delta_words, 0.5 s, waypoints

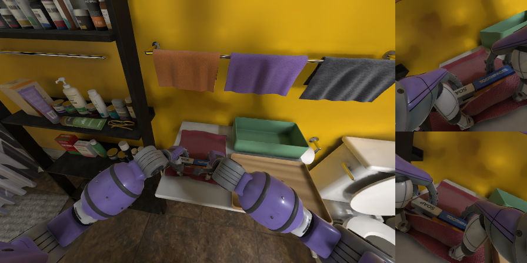R 47 512 294, -20 98 8, 16 -5 99, 69, tips 16 5 124, 23 89 125, 6 88 125, -10 40 66. L -63 511 313, 22 98 1, -16 4 -99, 71, tips 15 -3 124, 24 -88 125, 6 -89 125, -10 -40 66. Base. Head 9 45. Camera 533, 0 70 71, 100 0 0

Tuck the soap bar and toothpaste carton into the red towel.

R right 0 tipaway 0 close 17t500508500i500497500m500497500r500500495 L right 0 close 16t500493500i500502500m500503500r500500495 B500500500 E501500
